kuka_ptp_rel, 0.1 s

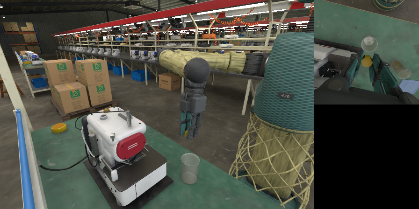R joints 99 48 86 111 91 87 -113, 718 -175 249, 11 0 -99, 8 100 1, 26. Torso joints 674. Camera 1146 147 584, -59 -71 -39, -76 65 -3

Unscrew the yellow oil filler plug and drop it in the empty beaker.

PTP_REL {A1 -0.82, A2 -0.49, A3 -0.66, A4 -0.55, A5 0.53, A6 -0.31, A7 -0.12}
GRIP(0.2)
